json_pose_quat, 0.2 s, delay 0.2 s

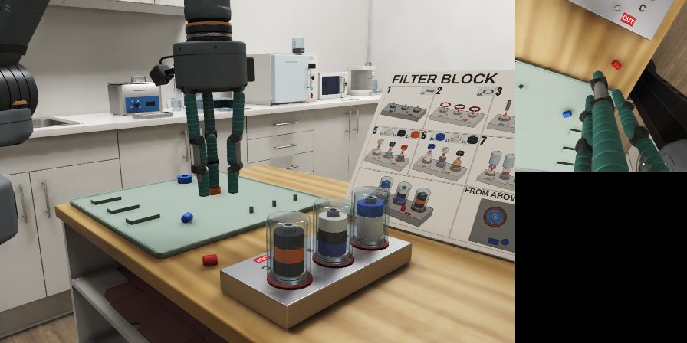R 396 -183 112, 1 -1 -100, -42 -91 0, 33. Base. Camera 40 -687 267, 64 74 -22, 75 -66 -2
{"arm": {"position": [0.396, -0.183, 0.112], "rotation": [0.003, 0.976, -0.217, 0.003], "gripper": 0.033}, "base": [0.000, 0.000, 0.000]}

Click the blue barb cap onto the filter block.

{"arm": {"position": [0.403, -0.142, 0.105], "rotation": [0.004, 0.988, 0.157, 0.000]}}
